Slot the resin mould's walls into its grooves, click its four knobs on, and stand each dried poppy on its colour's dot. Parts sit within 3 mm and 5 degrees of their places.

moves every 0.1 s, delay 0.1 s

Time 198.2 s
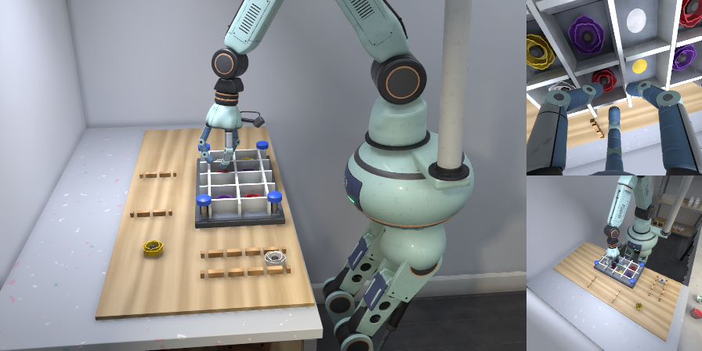C527 R471646564489599487441483421036t500474647i523513647m478513647e531515573

R480490455503491499500
R480496453503491499500
R480499453503491499500
R479500453503490499500
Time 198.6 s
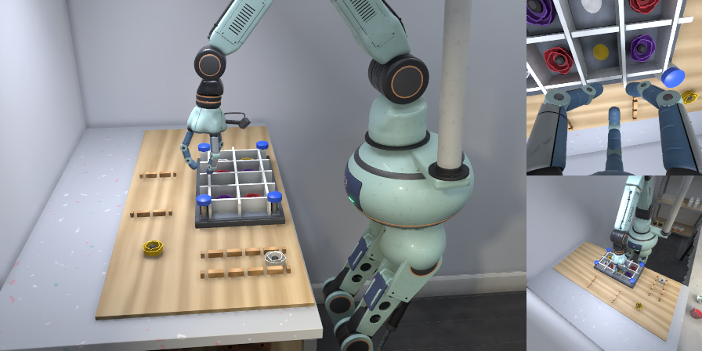C527 R462643544493599491452488413036t500474647i523513647m478513646e527519564

R479500453503490499500
R480500453502491499500
R481500453502491499500
R480500452502491499500
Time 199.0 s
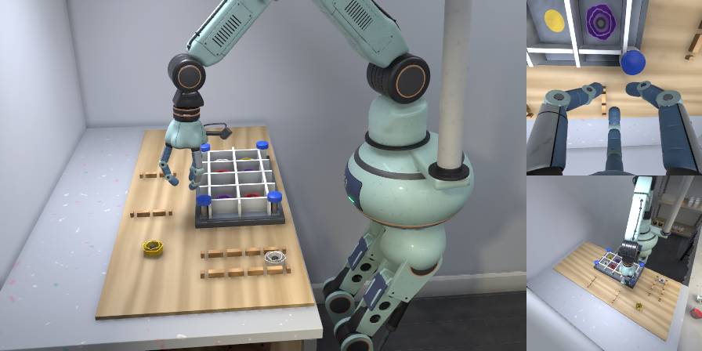C527 R453643521496600495467494406036t500474647i523513647m478513646e520527553

R479501453503491498500
R480504454502490498500
R480508454502490499500
R482515458502492499500
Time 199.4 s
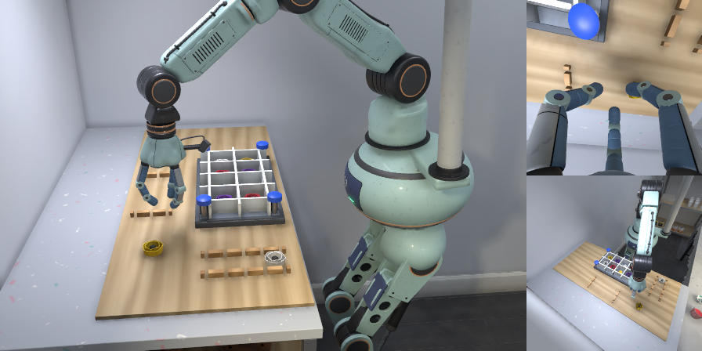C527 R445645504500600499479499402036t500474647i523513647m478513646e513541541

R486525466501494499500
R490529477500495500500
R495526489500497500500
R498518497
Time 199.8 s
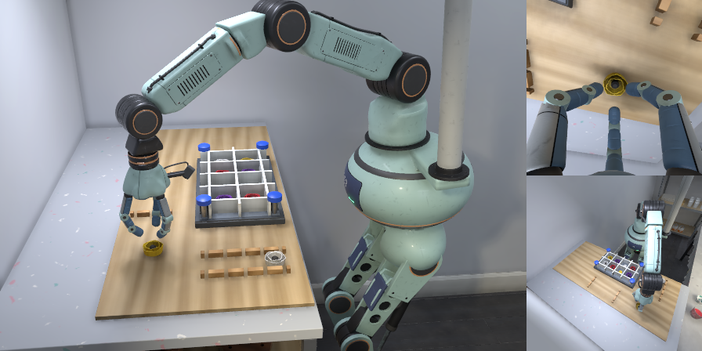C527 R441656493501600501486501401036t500474647i523513647m478513646e508556534

hold
hold
R500500501
hold
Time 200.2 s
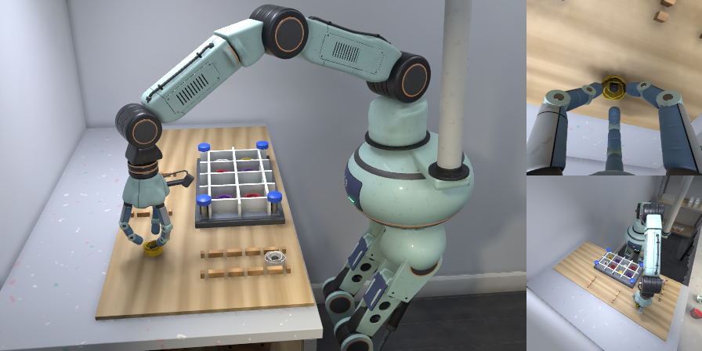C527 R440658493501600500486500401036t500474647i523513647m478513646e507558533

hold
R500507500
R500512500500500501500t500506500i495497500m504498500
R500510500
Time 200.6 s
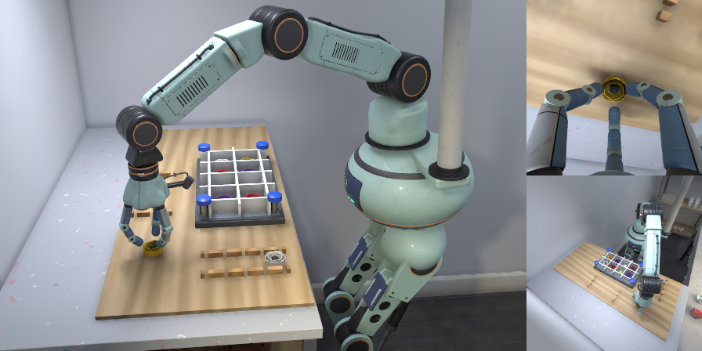C527 R440661493501600500486500401034t500475647i522513647m478513646e507559533

Rt500506500i495497500m504497500
Ri495497499m504497500
Rt500504498i495497498m504497498
Rm505497498
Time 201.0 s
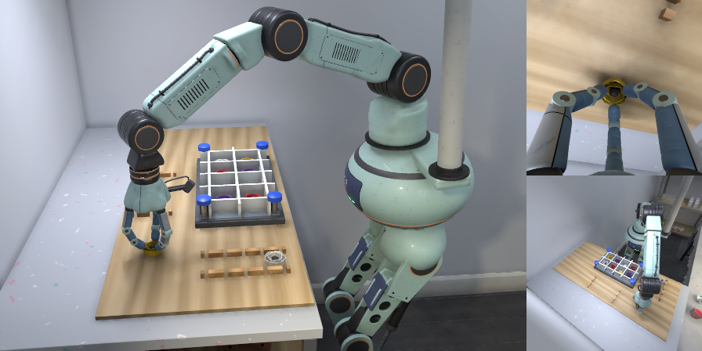C527 R440661493500600500486500401027t500480647i519511647m481511647e507559533

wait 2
R500501500
R500500500
R500499500
R500497500m504498498
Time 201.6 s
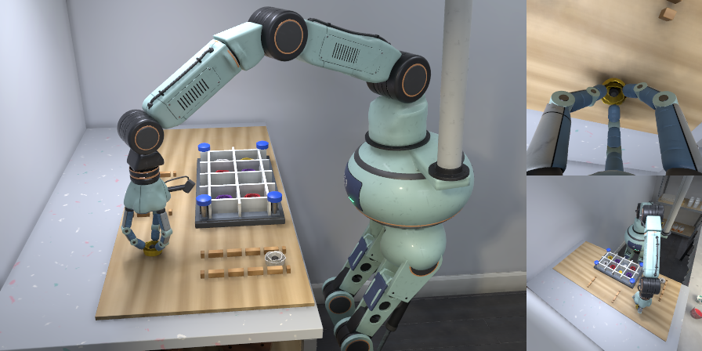C527 R440661493500600500486500401027t500480647i519511647m481511647e507559533

R501486501
R502474503500501500500
R506464511499503500500
R511461520499505501500
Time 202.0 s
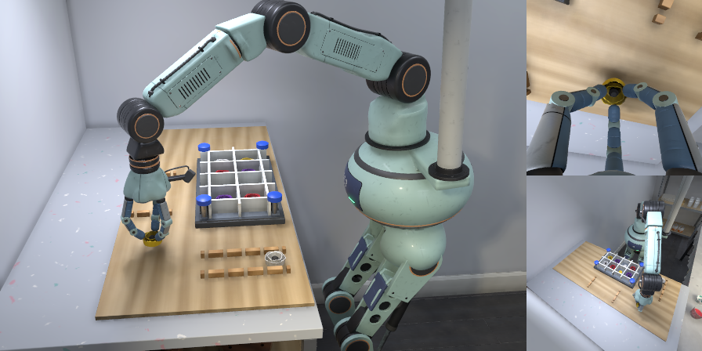C527 R442651495500600500484500401027t500480647i519511647m480511647e510551536

R517467529498507501500
R522477536497509501500
R523488541497511501500
R524495543497511502500m505497498
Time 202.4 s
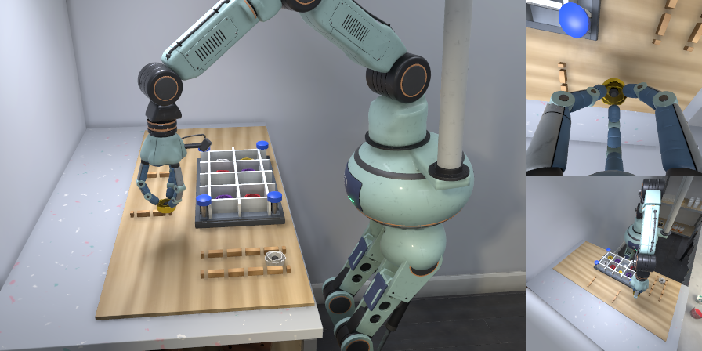C527 R451640512496600495469494405027t500480647i519511647m480511647e518532546

R525499543497511501500
R526499544497511501500
R526500544497511501500m504498498
R526500544497511501500
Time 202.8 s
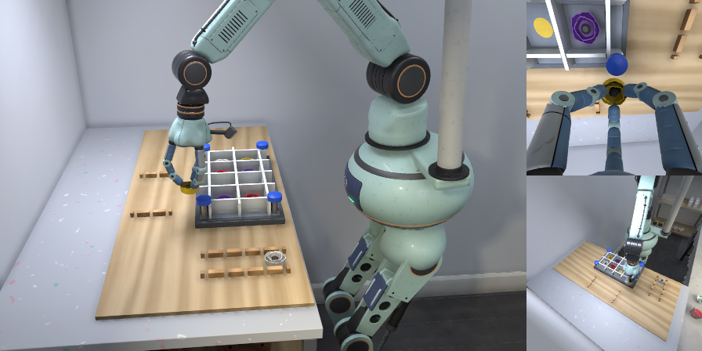C527 R463640531493599490454488412027t500480647i519511647m480511647e527520558

R525501543497511500500
R524502543496511500500
R523506541496511501500
R521509536497509501500
